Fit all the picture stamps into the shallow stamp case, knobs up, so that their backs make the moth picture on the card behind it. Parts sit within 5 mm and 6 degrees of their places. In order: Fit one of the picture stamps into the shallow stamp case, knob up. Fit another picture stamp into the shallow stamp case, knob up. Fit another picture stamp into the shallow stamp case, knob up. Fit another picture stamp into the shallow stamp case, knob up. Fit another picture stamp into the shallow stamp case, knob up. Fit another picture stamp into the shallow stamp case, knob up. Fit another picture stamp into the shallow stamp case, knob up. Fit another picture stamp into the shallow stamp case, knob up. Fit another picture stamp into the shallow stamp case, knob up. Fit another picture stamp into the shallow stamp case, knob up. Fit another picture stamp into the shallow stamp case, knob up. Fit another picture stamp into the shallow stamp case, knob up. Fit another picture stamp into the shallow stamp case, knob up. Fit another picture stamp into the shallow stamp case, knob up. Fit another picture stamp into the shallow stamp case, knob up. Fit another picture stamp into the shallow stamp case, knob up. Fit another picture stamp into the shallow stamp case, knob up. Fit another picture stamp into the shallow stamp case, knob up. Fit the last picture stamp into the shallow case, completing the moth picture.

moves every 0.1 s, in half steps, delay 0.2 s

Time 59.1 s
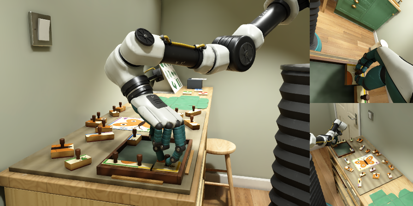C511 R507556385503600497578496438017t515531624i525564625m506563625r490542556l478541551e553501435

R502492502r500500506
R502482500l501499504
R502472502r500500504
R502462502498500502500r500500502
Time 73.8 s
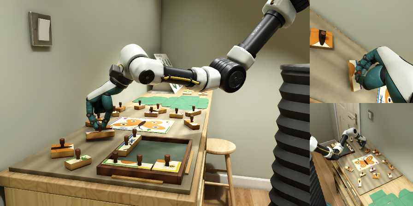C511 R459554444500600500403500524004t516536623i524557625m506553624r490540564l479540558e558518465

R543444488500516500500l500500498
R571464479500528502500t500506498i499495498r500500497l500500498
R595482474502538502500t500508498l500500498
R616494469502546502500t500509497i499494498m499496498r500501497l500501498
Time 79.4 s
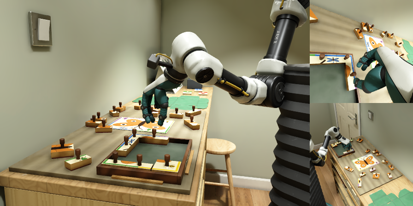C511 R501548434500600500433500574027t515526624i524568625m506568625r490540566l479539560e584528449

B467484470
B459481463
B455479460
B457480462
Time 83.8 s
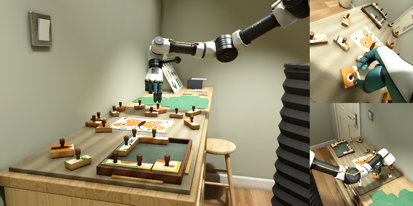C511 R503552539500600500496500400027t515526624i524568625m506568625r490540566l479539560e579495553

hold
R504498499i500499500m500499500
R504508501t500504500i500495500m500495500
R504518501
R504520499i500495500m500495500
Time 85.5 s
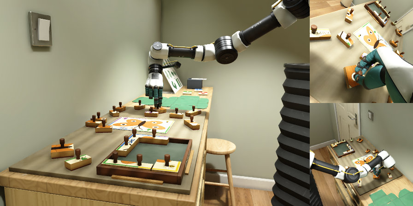C511 R503557539500600500497500400004t515535624i524554626m506555625r490540565l479539559e578497550

R504438491t501510497l501501498
R502436477500504500500r500500497l501501498
R500446453498510500500i498494498r500500497l500500498
R496466423498518500500
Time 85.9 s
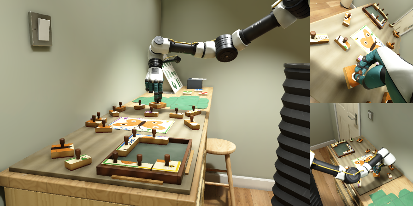C511 R503551539500600500497500400003t515536624i524553625m506554625r490540562l479540556e580494554

R495482397498522500500r500501497l500500498
R493494375498526500500
R492496365498528500500
R492498357496530501500r499501499l500501498
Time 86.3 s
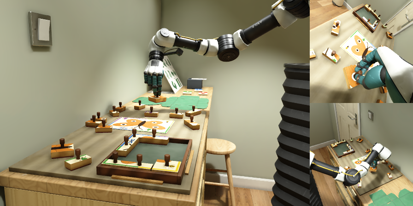C511 R503542526500600500486500401003t515536624i524554626m507554625r490540558l479540553e582496555

R492496357496532503500
R492496359498532502500
R490496357498532500500r500502499
R491496359498530500500
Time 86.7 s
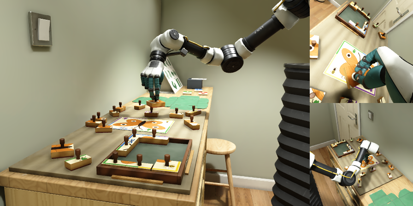C511 R501542502500600498470498405003t515536624i524554626m507554625r490541557l478541552e583508542

R491498359498530500500
R492498359498530502500
R492496359500530502500
R493496361500530500500
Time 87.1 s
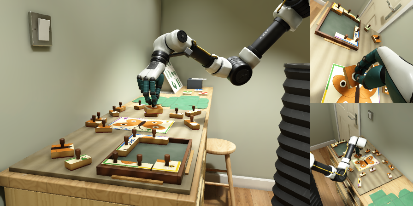C511 R499542471499600496448496415003t515536624i524554626m507554625r490543556l478542551e583519515

R491496361500530500500
R493498375500528500500
R494498389500526502500
R497502415500520502500
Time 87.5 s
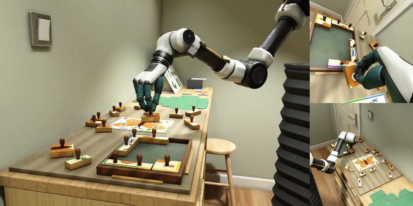C511 R497542444499600496432496427003t515536624i524554626m507554625r490543556l478542551e585518486

R497510440500514502500
R501522471
R502532489500502500500
R502530500
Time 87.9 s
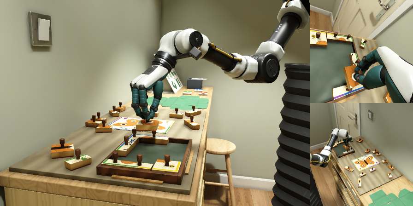C511 R495543425498600496422496438003t515536624i524554626m507554625r490543556l478542551e587513470

R502524500
R502512500
hold
hold
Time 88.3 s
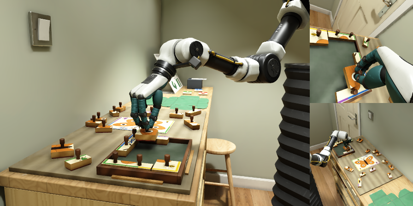C511 R495549424498600496421496438003t515536624i524554626m507554625r490543556l478542551e588513470

R504496499
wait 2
R502496500500502500500
R502498498500510500500
R501498496500516500500
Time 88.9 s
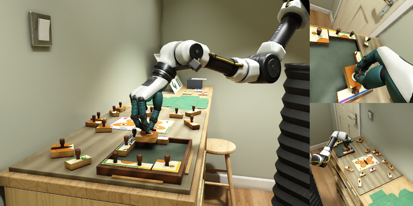C511 R495550424498600496421496438003t515536624i524554626m507554625r490543556l478542551e588513470

R501502496500514500500t502510497m499495498
R502504498
R502506500
R502506500
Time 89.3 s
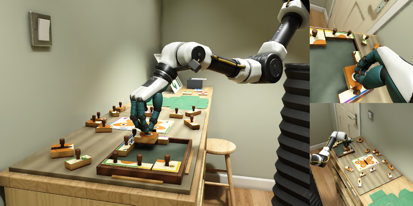C511 R495551424498600496417496445003t515536624i524554626m506554625r490543556l478542551e589513469

R502506500
R502506500
R502506502
R501506506
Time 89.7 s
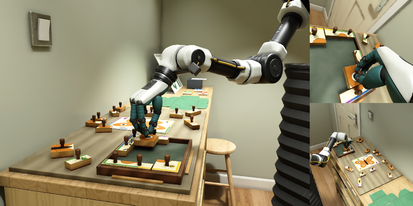C511 R495553424498600496417496445003t515536624i524554626m506554625r490543556l478542551e589513469

R499508506
R499508504
R500506500
R502500500
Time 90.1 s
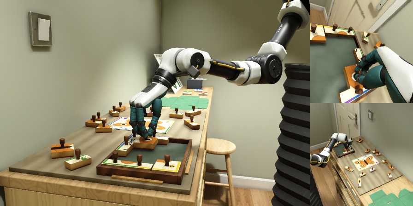C511 R494555425498600496417496445003t515536624i524554626m506554625r490543556l478542551e589514470

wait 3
Rt501508498i498495498m500497499
Rt500503499i499498499m500499499
Rt500499500i500501500m500501500
Rt500497500i500503500m500503500
Rt500495500i500505500m500505500
Rt500488500i501512499m500514500r500498504l500499504
Rt500492500i499514499r500499504l500499503
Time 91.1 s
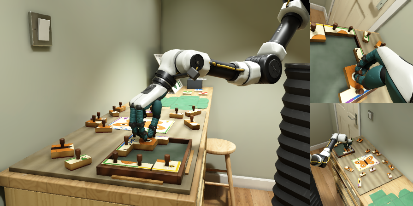C511 R494556425498600496417496445006t515534624i524556626m506555625r490543556l478542551e588514470

Rt500496500i499508500m500508500r500498507l501498506
Rr500500504l500499503
Rr500500503l500500503
Ri500499500r500500502l500500502
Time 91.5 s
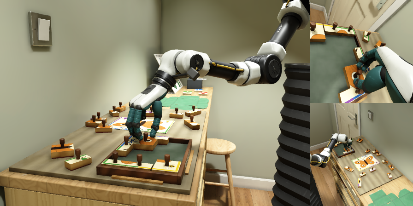C511 R494556425498600496417496445028t515525624i524569625m506568625r490541560l478540554e588514470

R502488500r500500502
R504478499
R504466499500502502500r500500502l501500501
R507462503r500499501
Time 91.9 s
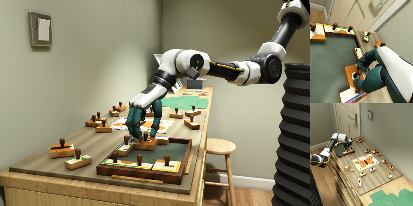C511 R494555425498600496417496445027t515526624i523568625m506568625r490541564l478539558e588514470

R511468518500508500500r500499501l500500501
R519478537500514498500
R532488561502522498500
R541492580502528498500
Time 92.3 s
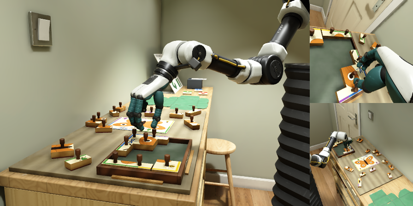C511 R495549427498600496415496448027t515526624i523568625m506568625r490540566l479539559e589514470

R548496597502534498500
R551498602500538498500
R554498608500540498500
R554498608502540498500
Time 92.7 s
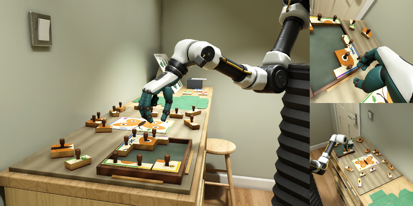C511 R502548441498600497407497463027t515526624i523568625m506568625r490540566l478539559e597522476

R552498608502538498500
R552498608502540498500
R552498608502540498500
R554496608502540498500
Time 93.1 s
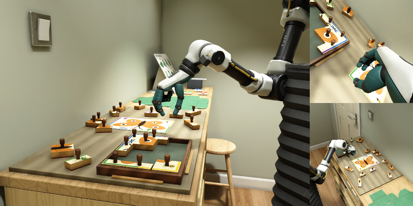C511 R513548465498600497400498492027t515526624i523568625m506568625r490540566l478539559e607530487

R554496608502538498500
R552496606502538500500
R552498606504538499500
R552498606504540497500
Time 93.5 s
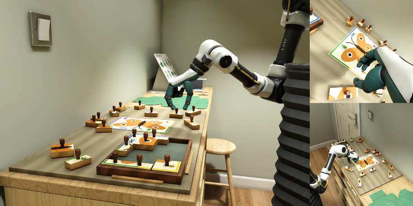C511 R522548484499600498401499516027t515526624i523568625m506568625r490540566l478539559e616534503

R552498606502540498500
R550498607502540498500
R549500601502538498500
R545502591502534500500
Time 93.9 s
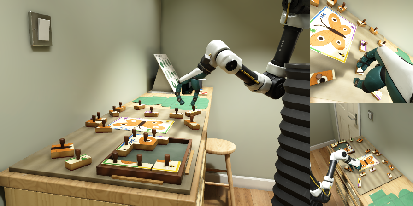C511 R532548505499600499409499541027t515526624i523568625m506568625r490540566l478539559e622533525

R538508574502528500500
R528512554500520500500
R516514530500514498500
R506510511
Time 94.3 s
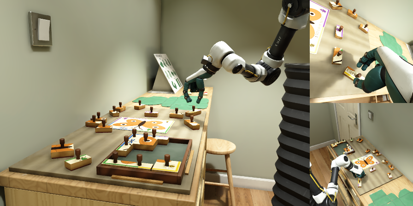C511 R541550526499600500422499562027t515526624i523568625m506568625r490540566l478539559e626521552

R500506502
hold
hold
hold
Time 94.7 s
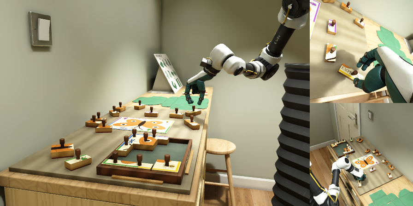C511 R543552529500600500425500566027t515526624i523568625m506568625r490540566l478539559e627516559

hold
R499498496
R497500492
hold
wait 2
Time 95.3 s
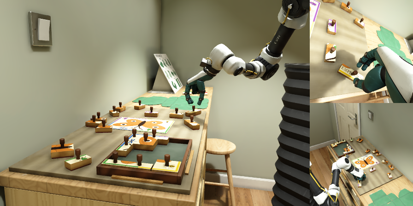C511 R543552529500600500425500566027t515526624i523568625m506568625r490540566l478539559e627516559

R500508498t500505500i500495500m501496500
R498518498
R498524498i500495500m500496500
R499518496t500504500i500495500m500496500
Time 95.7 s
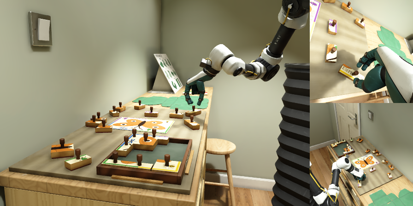C511 R542553528500600500425500566025t515527624i523567625m506567625r490540566l478539559e627517558

R499510496t500504500i500495500m500496500
Ri500495500m500496500
Rt500504500i500494500m500495500
Rt500504500i500494500m500495500
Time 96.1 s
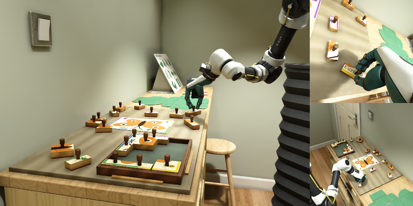C511 R542557528500600500425500566013t515532624i524560626m506562625r490540566l478539559e629519555

Rt499504500i500494500m500495500
Rt500499500i500499499m500498500
Rt500505498i499497498m500499499
R502496498t501510497i499496498m500497498r500500498l501500498
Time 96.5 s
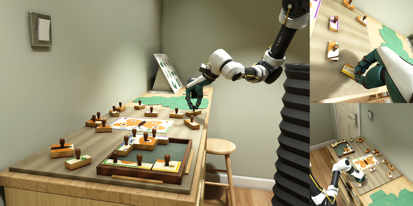C511 R542557528500600500425500566006t515535625i524555626m507557626r490540566l478539559e629520555

R502488498t501512496i499495498r500500497
R500472498t501510497m499496498l501501497
R499452496i499495498m499495497r500500497
R499434496r500500497l501500498
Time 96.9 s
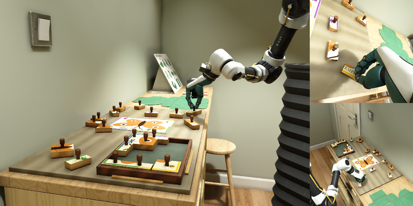C511 R542557529500600500425500566004t515536624i524554625m507557625r490540565l479539558e629519556

R499436496m500495498l500500498
R499446496r500500497l500500498
R499468496t501507498i499497499m500496499l500500498
Rr500501497l500501498
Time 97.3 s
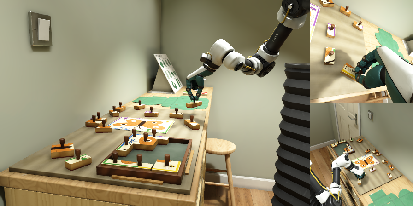C511 R542546529500600500425500566003t515537624i524553625m506557625r490540561l479540555e622511564

Rl500501498
Rm500495498
Rr499501499l500501499
hold
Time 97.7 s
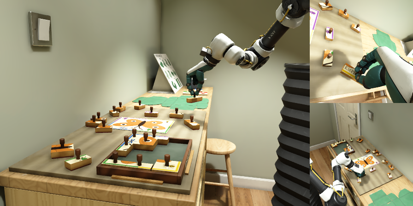C511 R542542529500600500425500566003t515537624i524553625m506557625r490541558l478541552e618505568

hold
Rr500501499
R499500494
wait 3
B500500501
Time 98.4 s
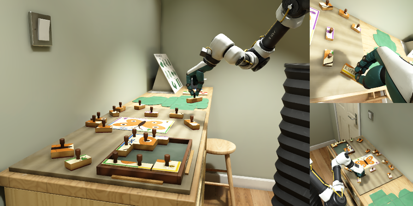C511 R542542529500600500425500566003t515537624i524553625m506557625r490542556l478542552e619506567

B499499509
B497497525
B495495543
B493494556
B492493566
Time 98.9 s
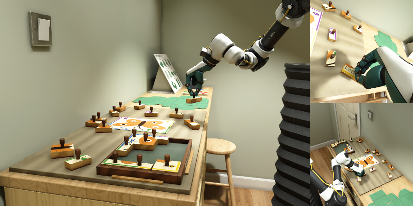C511 R541542525500600500423500563003t515537624i524553625m506557625r490542556l478542552e616506567

B492492569
B492492567
B493493561
B495495547
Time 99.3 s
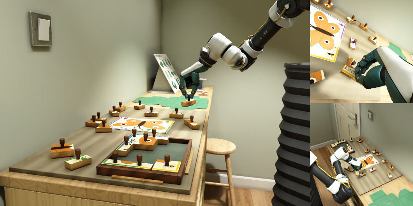C511 R533542509500600500413500549003t515537624i524553625m506557625r490542556l478542552e600506562

B497497530
B498499513
hold
hold
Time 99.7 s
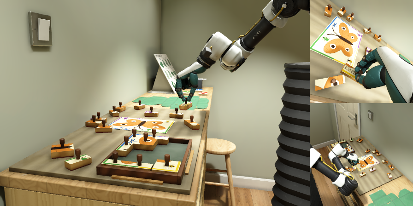C511 R529542494500600500407500536003t515537624i524553625m506557625r490542556l478542552e588507557

R501498496
hold
hold
hold
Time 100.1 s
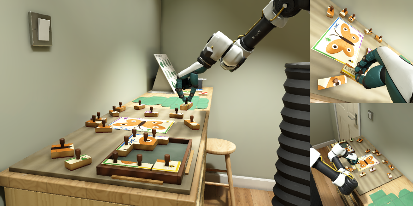C511 R530542493500600500407500536003t515537624i524553625m506557625r490542556l478542552e588506556

Rt502507498m500494497
hold
hold
R496498487
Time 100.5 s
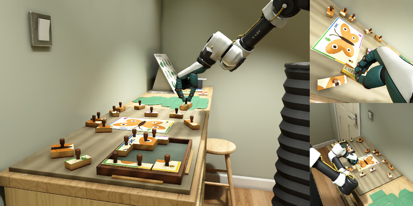C511 R529542494500600500407500536003t515537624i524553625m506557625r490542556l478542552e588506557

R491498473
R485498450500498502500
R479498431500496502500
R473498407500496502500
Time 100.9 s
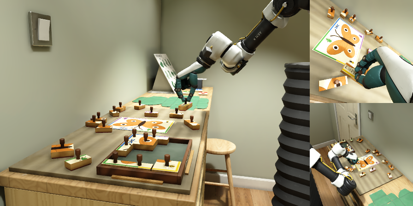C511 R529542492500600500407500536003t516537624i524554625m507556625r490542556l478542552e590512552

R467498386502494502500
R466498370503494504500
R467498364501492504500
R471498365501492504500t500509497
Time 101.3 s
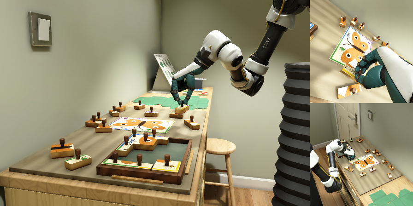C511 R523542475499600500406499533003t516537624i524554625m507556625r490542556l478542552e598531518

R476498366501492504500t500508497
R481498365500494502500t500509497r500501499
R485496364498494502500t501510497i498496499m499494497l500500499
R487496362498494502500t501511497i498495499
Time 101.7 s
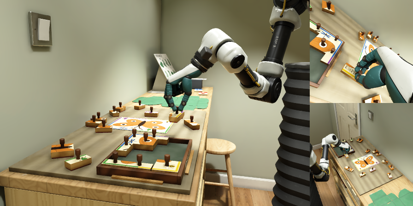C511 R517542449497600501404497528003t516537624i524554625m507556625r490542556l478542552e600531485

R491496363498492502500
R497498374
R501498386498494502500
R504500410
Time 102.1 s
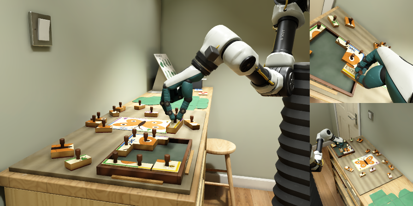C511 R514542422497600501403497524003t516537624i524554626m506556625r490543556l478542551e599522463

R505506436500496500500
R503518463
R503528485
R502532498498500500500
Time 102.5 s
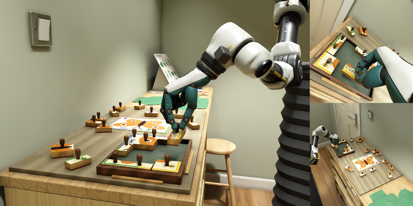C511 R514543403496600501402496521003t516537624i524554626m506556625r490543556l478542551e598513452

R502528502
R502516502
hold
Rt500510497
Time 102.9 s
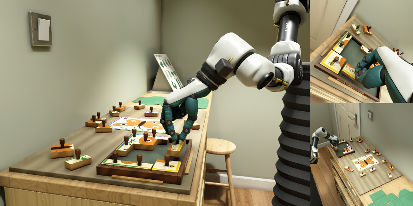C511 R514549401497600501402496520003t516537624i524554626m506556625r490543556l478542551e597513452

hold
hold
hold
hold
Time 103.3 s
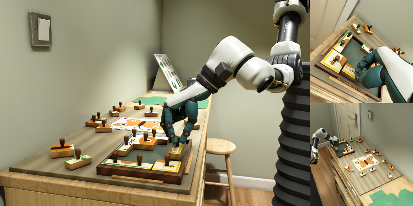C511 R514550401496600501402496520003t516537624i524554626m506556625r490543556l478542551e598513452

R504494501
R505492503
R505494503
hold
hold
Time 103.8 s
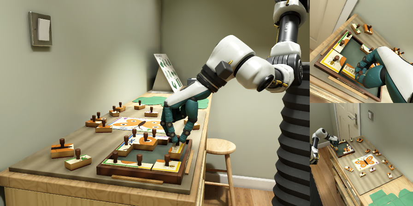C511 R515550401496600501402496520003t515537624i524553626m506556625r490543556l478542551e598514452

hold
R502496502498498500500
R502496502494496501500
R502498502490494502500
R502498502492494501500
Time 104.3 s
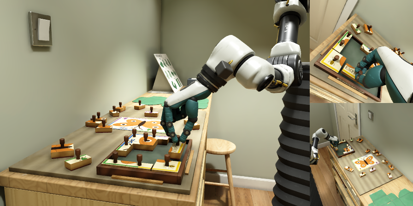C511 R515550401496600500402497520003t515537624i524553626m506556625r490543556l478542551e598514452

R502500502494494501500
R502502502t499511496i499495498
R502504500
R502504498t500510496
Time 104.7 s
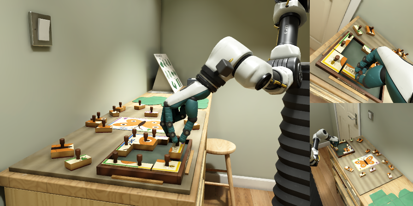C511 R515550402496600495401497516003t515537624i524553626m506556625r490543556l478542551e599516454

R504506499t500507498i499497499m500496498
R504506499
R504508499i499498499
R504506497r500500501l501500501
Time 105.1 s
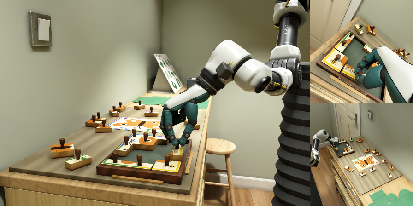C511 R514552401496600495401497516003t514537624i524553626m506556625r490543556l478542551e599516455

R505506495
R507508495
R505510495t501507498i499497499m500494498
Rm500495498
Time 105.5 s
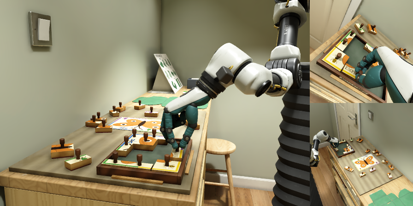C511 R515554401496600495401497516003t515537624i523554626m506557625r490543556l478542551e599517455

R504500499
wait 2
Rt500507498m500496498
Rt500503499i500498499m500498499
Rt500499500i500501500m500501500
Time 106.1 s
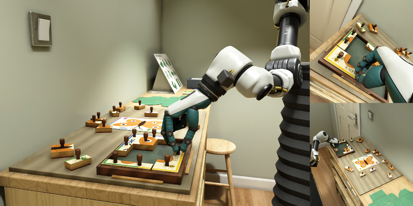C511 R515555401496600495401497516003t515537624i523554626m506556625r490543557l478542552e599517455

Rt500497500i500503500m500503500
Rt500495500i500505500m500505500
Rt500489500i500513500m500511500r500498502l500499501
Rt500492500i500512500m500510500r500498504l501497503
Ri500508500m500505500r500497505l500499503
Ri500502500r500499506l501498503
